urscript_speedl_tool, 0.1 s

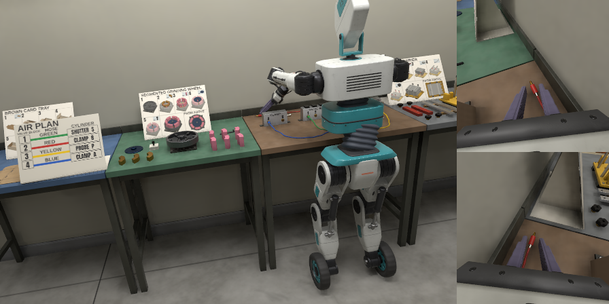R 864 699 2366, 65 71 29, 33 8 -94, 32. L 158 697 2271, -68 70 19, 19 -9 98, 34. Base. Camera 733, -4 39 92, 99 10 0

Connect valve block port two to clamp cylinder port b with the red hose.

speedl(in_tool([-0.018, 0.004, 0.042, 0.00, 0.00, 0.00]), a=5) # right
rq_move(192) # right
speedl(in_tool([-0.017, -0.007, 0.045, 0.00, 0.00, 0.00]), a=5) # left
rq_move(188) # left
set_base([0.000, 0.000, 0.00])
